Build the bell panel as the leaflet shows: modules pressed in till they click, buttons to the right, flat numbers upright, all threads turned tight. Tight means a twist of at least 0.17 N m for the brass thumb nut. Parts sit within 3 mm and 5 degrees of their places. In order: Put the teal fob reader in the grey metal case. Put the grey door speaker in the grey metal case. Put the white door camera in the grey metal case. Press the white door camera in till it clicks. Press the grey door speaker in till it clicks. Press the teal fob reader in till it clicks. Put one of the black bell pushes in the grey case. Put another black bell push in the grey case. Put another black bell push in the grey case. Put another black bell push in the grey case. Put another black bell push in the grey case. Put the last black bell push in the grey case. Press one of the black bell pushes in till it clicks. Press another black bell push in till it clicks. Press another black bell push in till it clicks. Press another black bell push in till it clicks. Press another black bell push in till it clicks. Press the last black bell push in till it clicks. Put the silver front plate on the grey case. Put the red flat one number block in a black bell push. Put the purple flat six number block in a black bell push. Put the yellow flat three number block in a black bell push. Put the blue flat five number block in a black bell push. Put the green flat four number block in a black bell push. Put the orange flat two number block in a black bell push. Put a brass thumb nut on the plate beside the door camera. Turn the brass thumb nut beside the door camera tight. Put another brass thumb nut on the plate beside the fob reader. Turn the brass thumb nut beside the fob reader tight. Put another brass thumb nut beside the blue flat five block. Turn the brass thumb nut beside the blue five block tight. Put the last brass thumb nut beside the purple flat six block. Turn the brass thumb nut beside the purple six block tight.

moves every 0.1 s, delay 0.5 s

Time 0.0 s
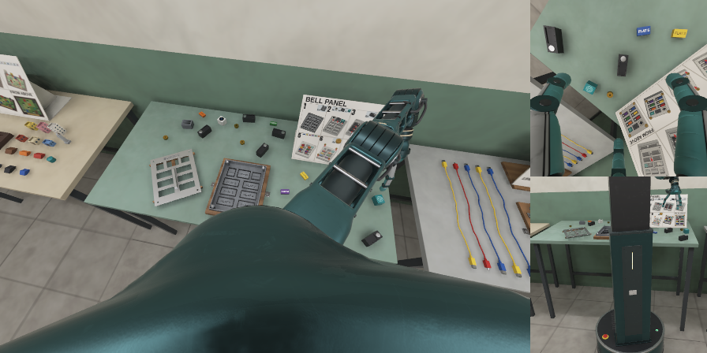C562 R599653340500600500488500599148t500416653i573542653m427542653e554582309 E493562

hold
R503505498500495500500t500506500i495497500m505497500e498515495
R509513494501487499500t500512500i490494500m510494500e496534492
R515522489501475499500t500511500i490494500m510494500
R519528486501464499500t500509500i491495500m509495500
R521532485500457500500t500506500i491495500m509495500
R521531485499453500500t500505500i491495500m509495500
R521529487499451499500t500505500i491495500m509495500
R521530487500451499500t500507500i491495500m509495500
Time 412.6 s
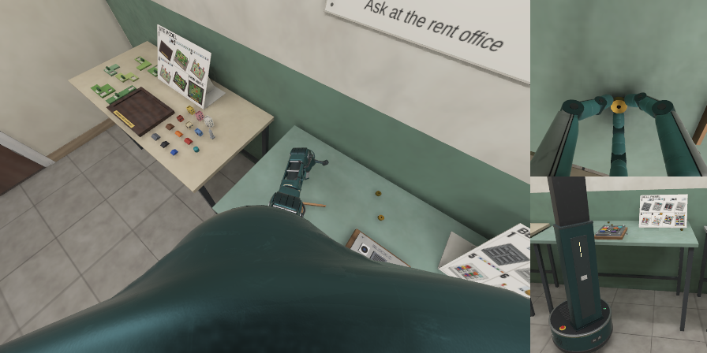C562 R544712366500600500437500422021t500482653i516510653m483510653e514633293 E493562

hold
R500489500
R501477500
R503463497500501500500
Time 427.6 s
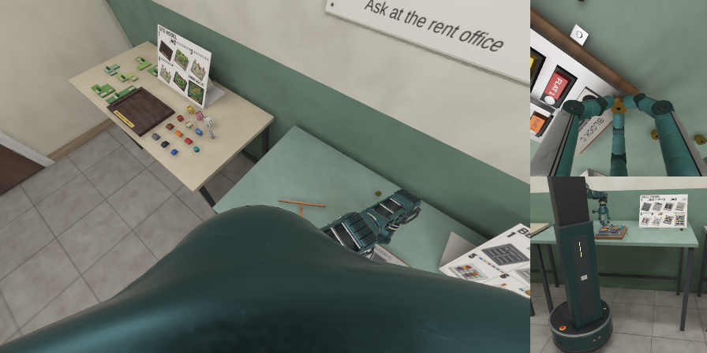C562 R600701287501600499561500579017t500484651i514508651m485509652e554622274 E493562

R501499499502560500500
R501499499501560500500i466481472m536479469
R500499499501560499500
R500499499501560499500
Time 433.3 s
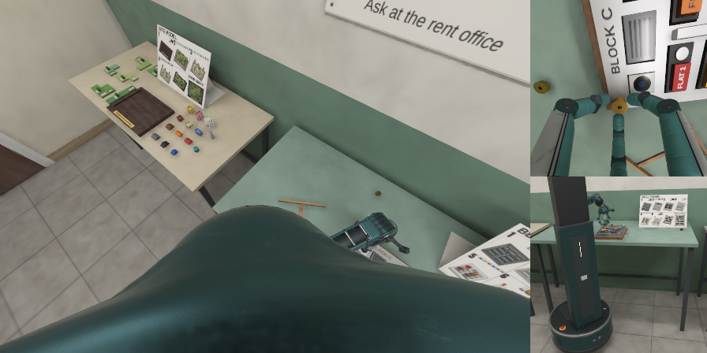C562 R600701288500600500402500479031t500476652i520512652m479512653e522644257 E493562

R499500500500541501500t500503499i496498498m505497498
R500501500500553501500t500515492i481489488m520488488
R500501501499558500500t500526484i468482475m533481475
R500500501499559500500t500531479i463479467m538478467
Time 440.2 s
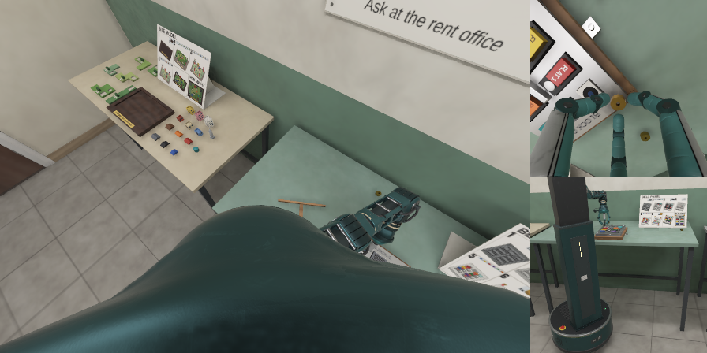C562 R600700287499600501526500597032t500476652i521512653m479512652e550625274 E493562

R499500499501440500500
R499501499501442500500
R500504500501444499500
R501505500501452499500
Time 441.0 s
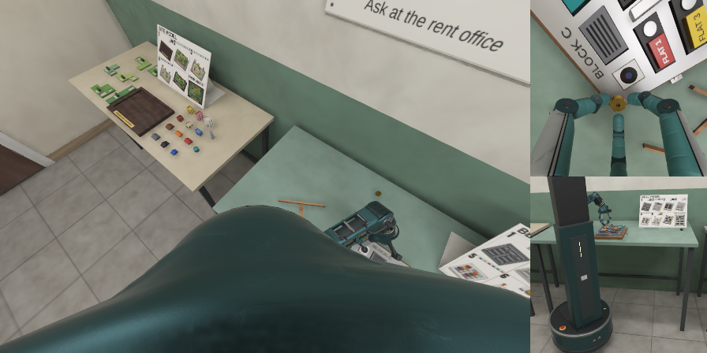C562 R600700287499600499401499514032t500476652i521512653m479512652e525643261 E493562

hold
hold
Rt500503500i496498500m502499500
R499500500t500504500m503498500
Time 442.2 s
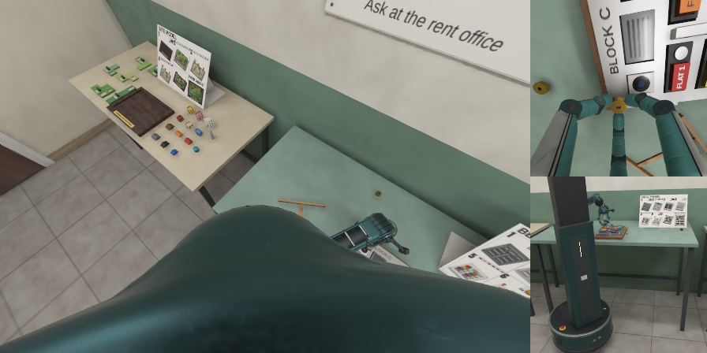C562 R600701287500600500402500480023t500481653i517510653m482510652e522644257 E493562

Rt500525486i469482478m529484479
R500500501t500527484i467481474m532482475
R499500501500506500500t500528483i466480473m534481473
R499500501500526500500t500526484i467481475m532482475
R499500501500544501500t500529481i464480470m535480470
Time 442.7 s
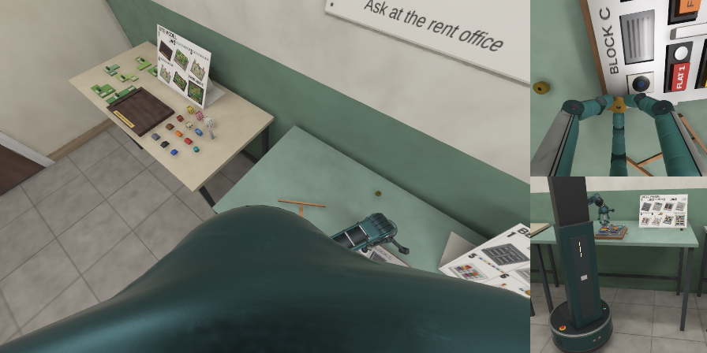C562 R600701287500600500402500479018t500483652i515509653m485509652e522644257 E493562

R499500501500555500500t500530480i463479468m537479469
R499500502499558500500
R500500502499560500500i463479468
R500500502499560500500
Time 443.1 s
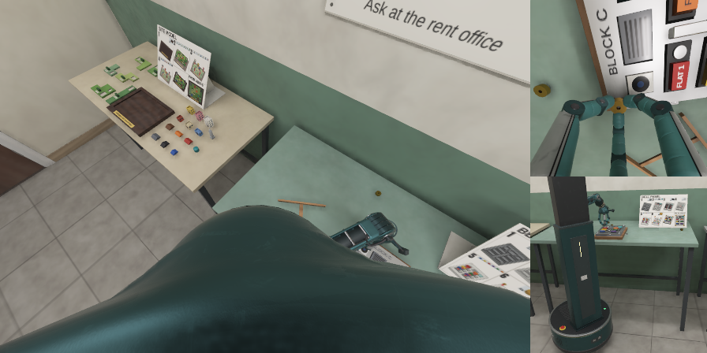C562 R600701287500600500401500486017t500484652i514508652m485509652e522644257 E493562

R500499502499560500500
R501500502499560500500
R501500502499560500500i462480468
R501499501500560500500i462480468
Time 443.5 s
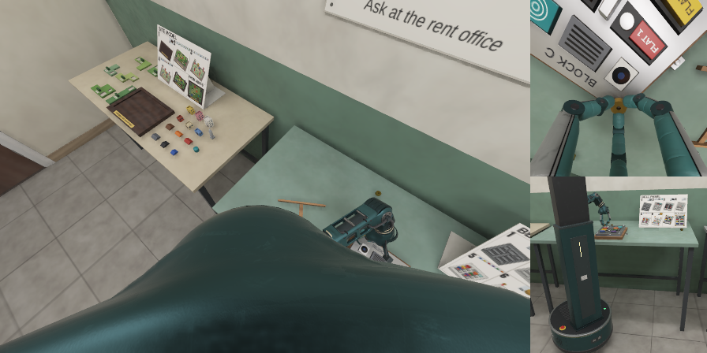C562 R600702287500600501419499559016t500484652i514508652m485509652e527642263 E493562

R502499501500560500500i462480468
R502499501500560501500i462480468
R502499501500560501500i462480468
R502499500500560501500i462480468
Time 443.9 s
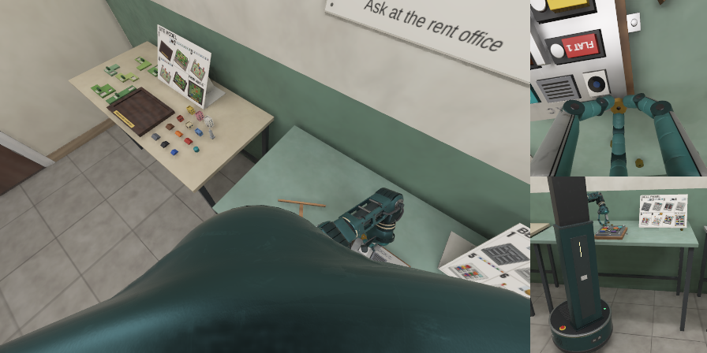C562 R600702288500600500491500600016t500484652i514508652m485509652e540634272 E493562

R502499500500560500500i462481468
R501499499500560500500i462481468
R501500499500559500500i462481468
R501500499501560500500i462481468
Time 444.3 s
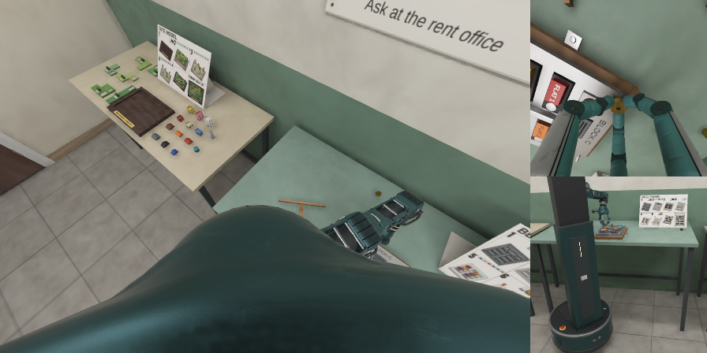C562 R600702288500600500569500572016t500484652i514508652m485509652e555622274 E493562

R501500499501560500500i462481468
R501500499501560500500t499530481i462481468
R500500499500560500500t499530481i462481468
R500500499500560499500t499530481i462481468
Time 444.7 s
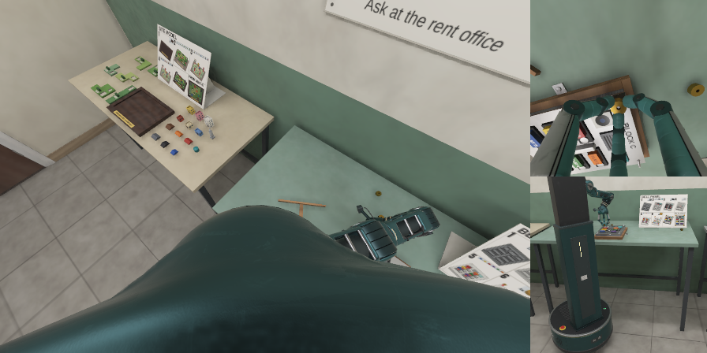C562 R600702288500600499600500496016t500484652i514508652m485509652e560619269 E493562

R499500499500560499500t499530481i462481468
R499500499501560499500t499530481i462482468m536479470
R499500499501560500500t499530481i461482468m537479469
R498500499500559500500t499530481i461482468
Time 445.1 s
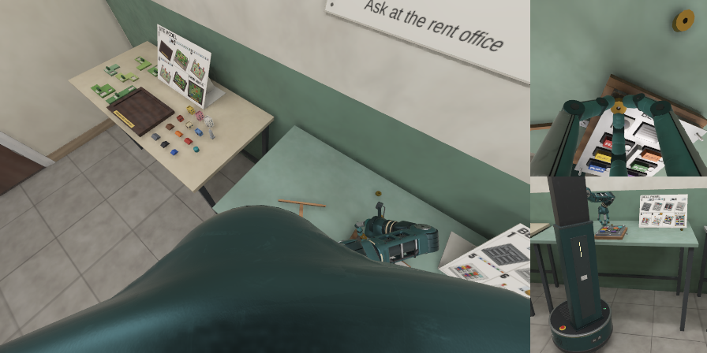C562 R600702288500600500563500423016t500484652i514508652m485509652e550630260 E493562

R498500500499557499500t499530481i461482468
R498500500500554499500t499530480i461482467m537479468
R499500500500538499500t499530481i461482468
R499500501500517499500t499530480i461482467
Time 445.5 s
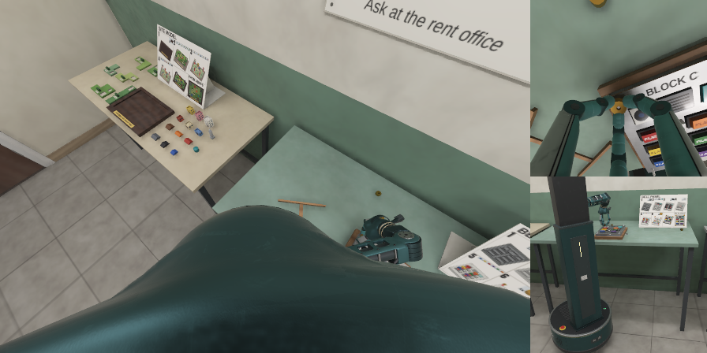C562 R600702287500600500484500401016t500484652i514508652m485509652e535640255 E493562

Rt499529481i461482468m536479469
Rt499529481i461482468
Rt499526485i466483474m533481475
Rt500511495i484493492m515491492
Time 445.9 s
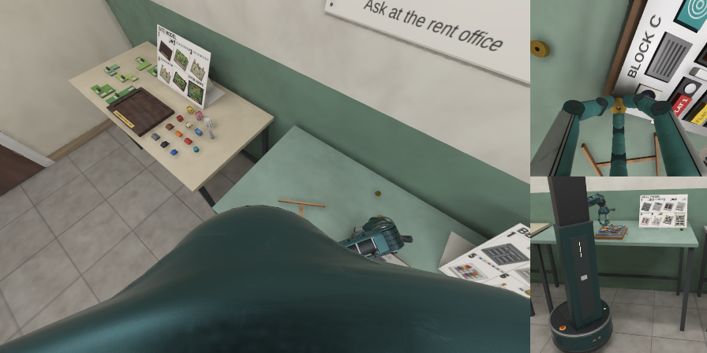C562 R600702287499600500419500441016t500484652i514508652m485509652e524644255 E493562

R499499501t500499500i500500501m500500501
Ri501500500m499500500
Rt500499499i501500499m499501499
Rt500499499i500500499m499501499
Rt500496499i503502499m496502499
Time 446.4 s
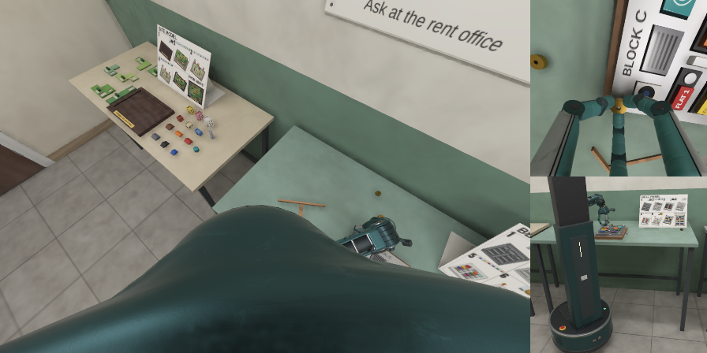C562 R600702288500600500415500447016t500484652i514508652m485509652e523644256 E493562

Rt500494500i504503499m496502500
Ri505503499
Rt500498501i502501500
hold
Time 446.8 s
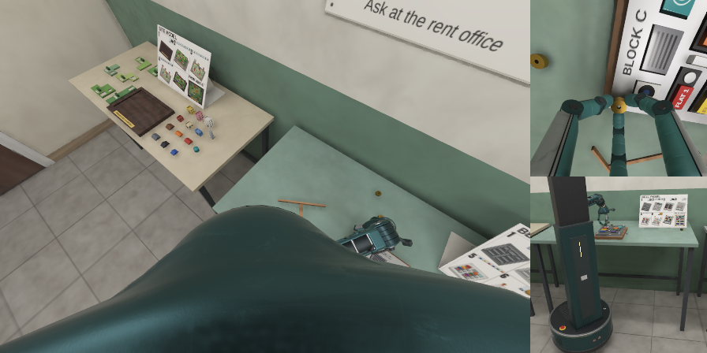C562 R600701288500600500415500447022t500482652i517510653m483510652e523644256 E493562

R500499499
R500497500500499500500
R500496500500483500500
R500497500500462500500
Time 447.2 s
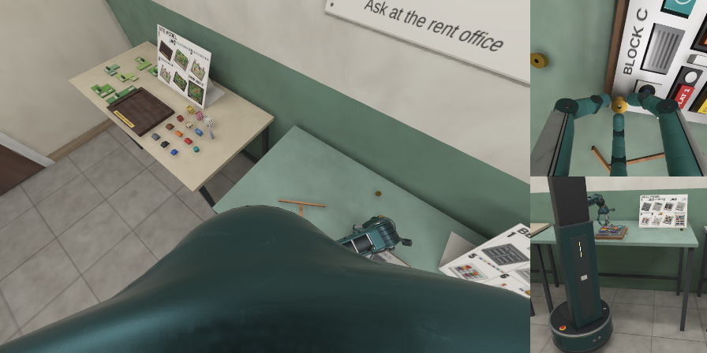C562 R600701288500600500415500447031t500476652i521512652m479512652e523644256 E493562

R500498499500448500500
R501499500500443500500
R502499500501441501500
R501500500501441501500
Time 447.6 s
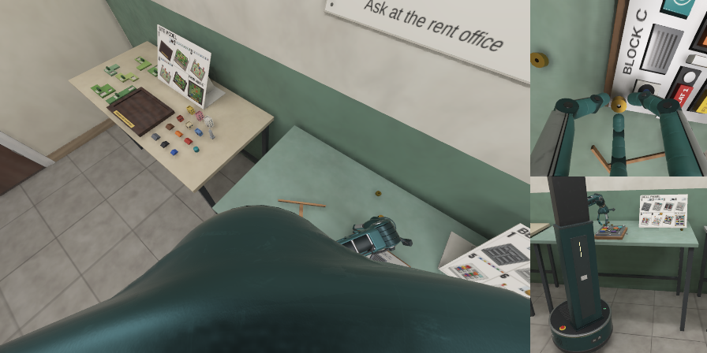C562 R600701288500600500416500445032t500476653i521512652m479512652e523644256 E493562

R500500500501440501500
R500500500500441500500
R500499500500441500500
R500499500500441501500
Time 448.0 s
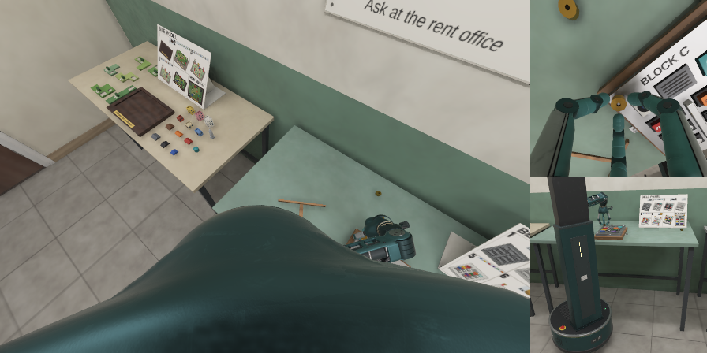C562 R600700288501600499475499403032t500476653i521512652m479512652e529642255 E493562

R500499500500441501500
R501499501499441502500
R500500501499441502500
R500499501500441501500
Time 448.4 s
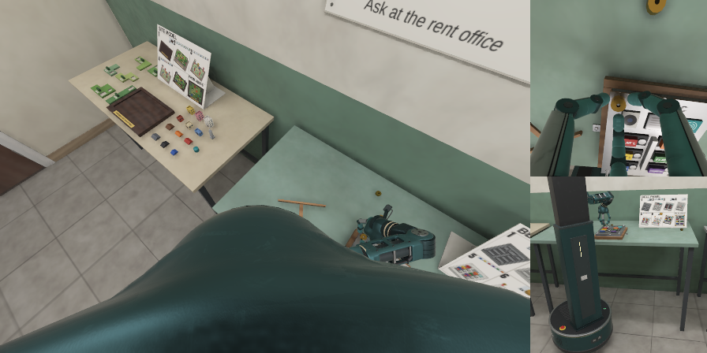C562 R600700287501600500556500417032t500476653i521512652m479512652e544635257 E493562

R499499500500441500500
R500499500500441500500
R499500500500441500500
R499500501501441499500
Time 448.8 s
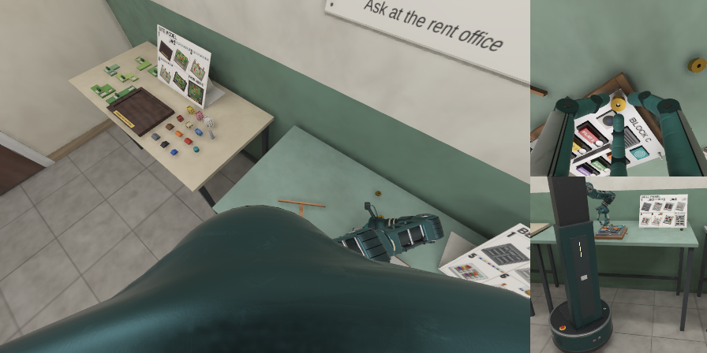C562 R600700288499600500599501487032t500476653i521512652m479512652e557622265 E493562

R499501501501441498500
R500501500500441498500
R499500500500441499500
R499500500500441500500
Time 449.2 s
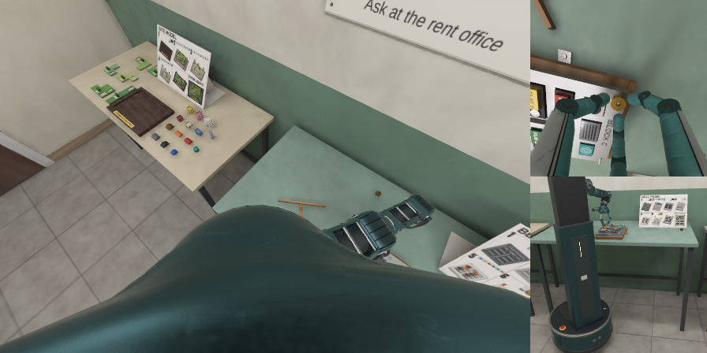C562 R600700287498600500575501566032t500476653i521512652m479512652e559617273 E493562

R499500500500441500500
R500501499500441499500
R499502500501441499500
R499505500501441499500
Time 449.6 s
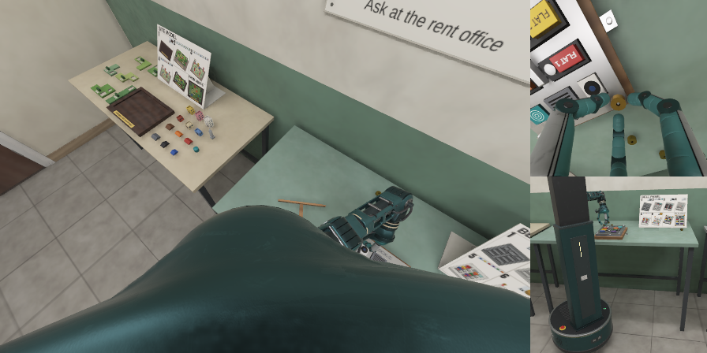C562 R600700287500600500501500600032t500476653i521512652m479512652e546629273 E493562

R500504500501456499500
R501502500501479499500
hold
R500501500500499500500
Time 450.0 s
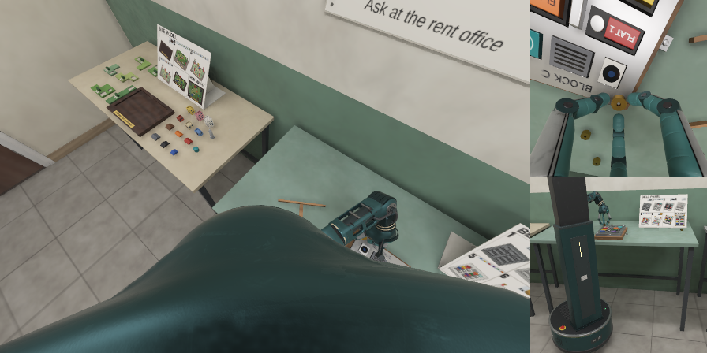C562 R600700287499600500426500567032t500476653i521512652m479512652e532639267 E493562

R499501500500500500500
hold
hold
Rt500504500i498499501m502499501
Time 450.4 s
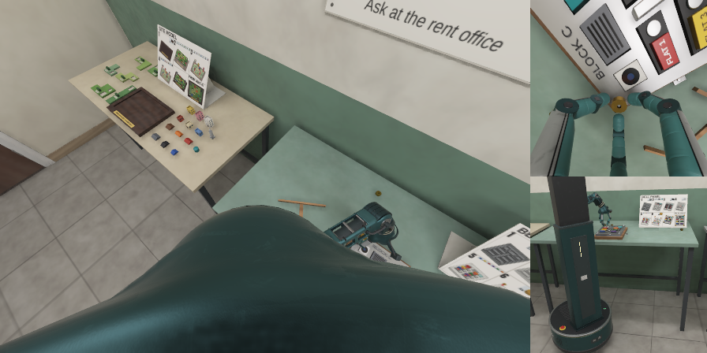C562 R600701288500600500403500523032t500476653i521512652m479512652e525643261 E493562

Rt500505500i496498501m503498501
Rt500505500i496498500m504498500
Rt500505500i495497500m505497500
Rt500505500i495497500m505497500
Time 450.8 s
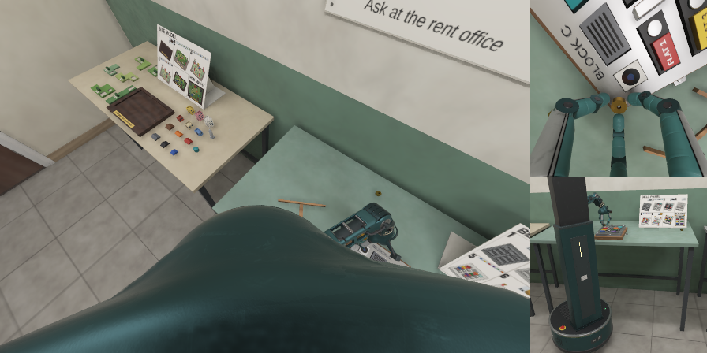C562 R600701287500600500403500522032t500476653i521512652m479512652e524643260 E493562

Rt500500499i499499500m505497500
Rt500508496i490494494m509495495
Rt500520489i475486483m523486484
Rt500525486i471483479m528484479
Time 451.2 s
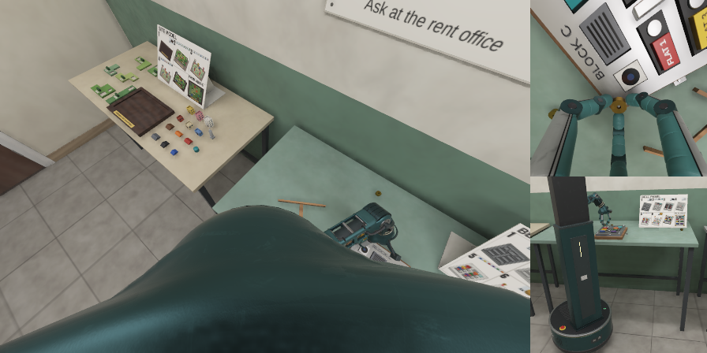C562 R600701287500600500403500523024t500481653i518510653m482510653e524643260 E493562

Rt500523487
hold
Ri473484481
R500499501500505500500
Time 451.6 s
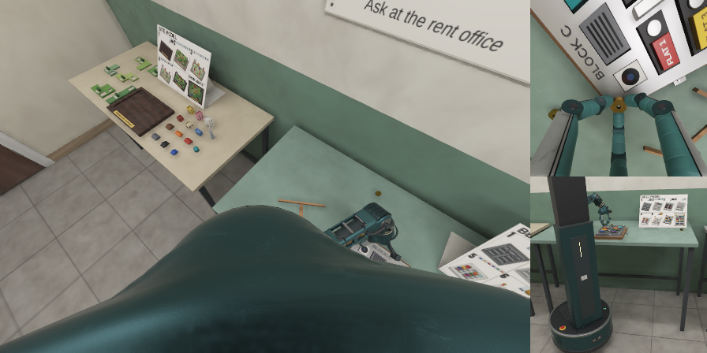C562 R600702287500600500403500523019t500482652i516509653m485509653e524643261 E493562

R499499501500524500500
R499499501500544500500t500524487i471483479m529483478
R500499501500554500500t500527484i468481475m532481474
R500499501500557500500t500529482i465480472m535479470
R500499501499557500500t500530480i464479469m536479468
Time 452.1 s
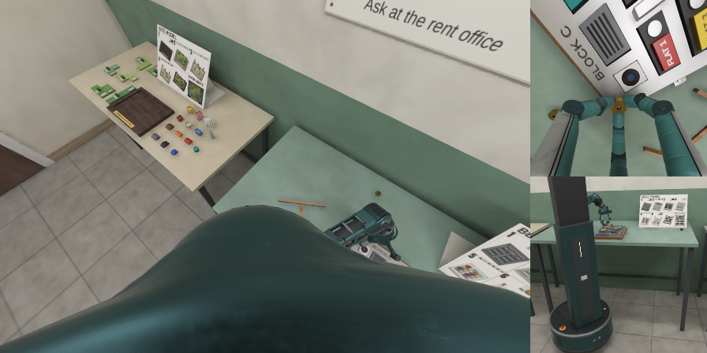C562 R600702287500600500403500523017t500484652i515509652m485509652e524643261 E493562

R500499501499556500500
R501499501499556500500i464479470
R501499501500556501500
R501498501500556501500
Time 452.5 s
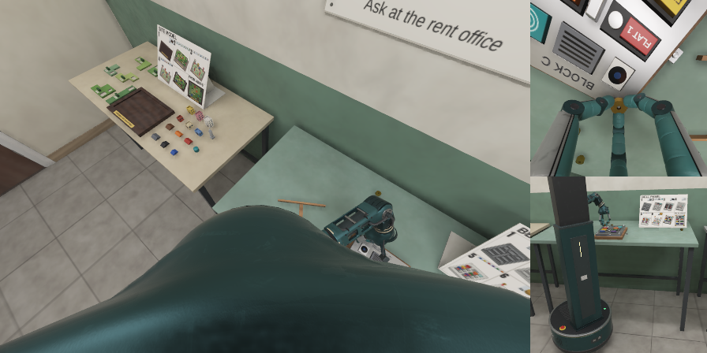C562 R600702287500600501426499567017t500484652i515509652m485509652e530640266 E493562

R501498501500556500500
R501498501500556500500
R501498500500557501500
R502498500500557501500
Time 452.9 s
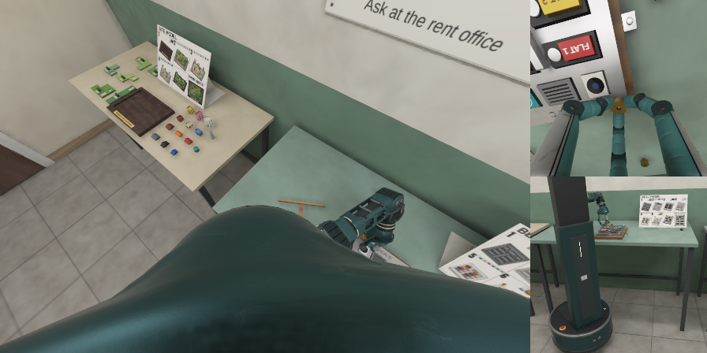C562 R600702287501600500497500600017t500484651i514508652m485509652e543631273 E493562

R502498500500556500500
R501498500500556500500
R501498499501557500500
R501499499501557500500
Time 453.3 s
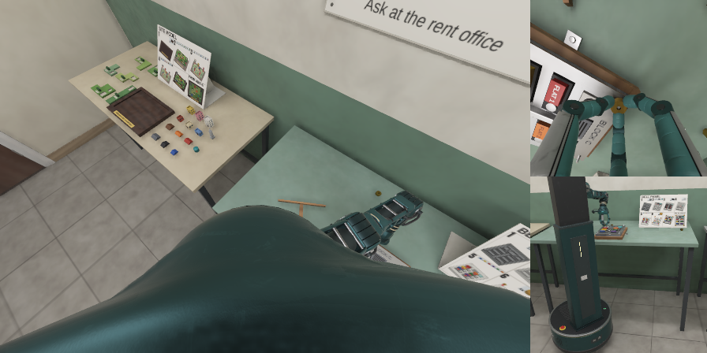C562 R599702287501600500569499573017t500484651i514508652m485509652e555621274 E493562

R501499499501557500500
R500499499501557500500
R499499500501557499500i466480471m535479469
R499499501500557499500
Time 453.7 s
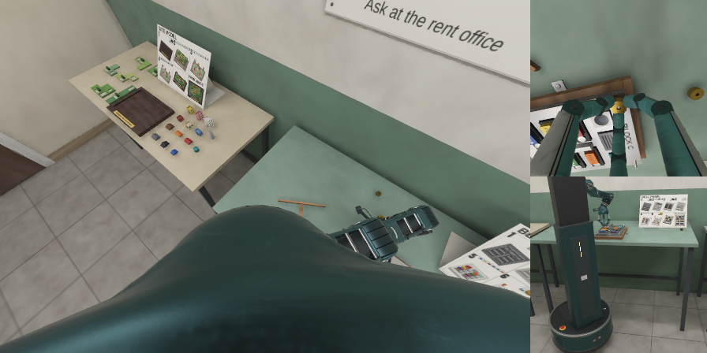C562 R600702287500600499600500502017t500484651i514508652m485509652e559619268 E493562

R500499502500552499500m534479470
R502499500501533500500t500529482i462478469m533479471
R503499499501514500500
R500500498t500527483i462478468m537478468
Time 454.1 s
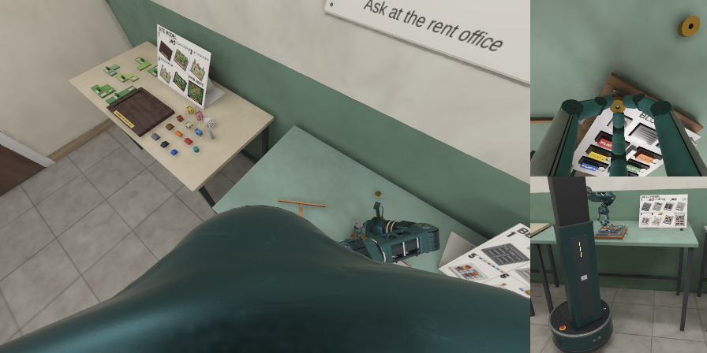C562 R600702287500600500571500430016t500482652i513508651m486508651e550630260 E493562

hold
R498500498499504500500i464480469
R499500498499518500500
R499500498500528500500
